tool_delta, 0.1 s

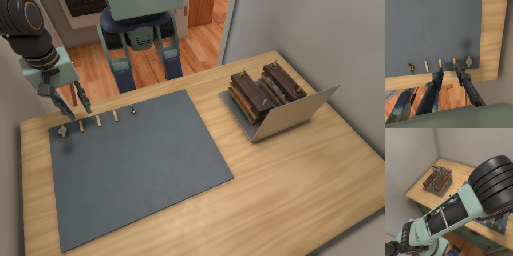R -309 508 374, 0 100 0, -84 0 -54, 36. Base. Camera 605, 4 84 53, 100 -5 0

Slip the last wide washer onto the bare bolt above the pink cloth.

R490548508499500512500 B500500500
